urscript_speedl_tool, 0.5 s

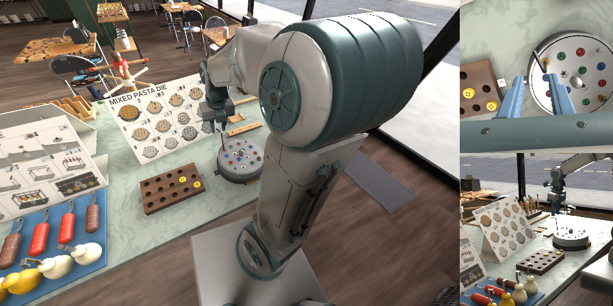R -44 426 472, -3 99 12, 95 -1 31, 30. Camera 627, 0 77 64, 100 0 0

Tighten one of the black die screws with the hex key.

speedl(in_tool([0.003, 0.026, 0.024, 0.05, -0.33, -0.65]), a=5)
rq_move(186)
